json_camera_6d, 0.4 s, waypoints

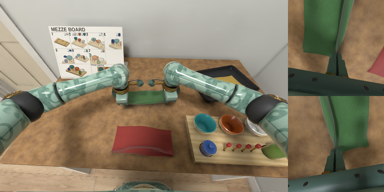R 117 24 626, 0 54 84, -8 -84 53, 2. L -97 34 617, 0 54 84, 6 84 -54, 2. Base. Head 0 52. Camera 543, 0 -62 -78
{"right": {"position": [0.117, 0.024, 0.626], "rotation": [-0.997, 0.069, -0.042, -0.081, -0.842, 0.534], "gripper": 0.002}, "left": {"position": [-0.097, 0.034, 0.617], "rotation": [0.998, -0.055, 0.034, 0.065, 0.841, -0.536], "gripper": 0.002}, "base": [0.000, 0.000, 0.000], "head": [0.001, 0.901]}

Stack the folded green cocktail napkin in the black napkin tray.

{"right": {"position": [0.116, 0.017, 0.621], "rotation": [-0.997, 0.067, -0.045, -0.081, -0.847, 0.525], "gripper": 0.004}, "left": {"position": [-0.096, 0.027, 0.610], "rotation": [0.998, -0.055, 0.033, 0.064, 0.849, -0.524], "gripper": 0.004}, "base": [0.000, 0.000, 0.000], "head": [0.001, 0.901]}
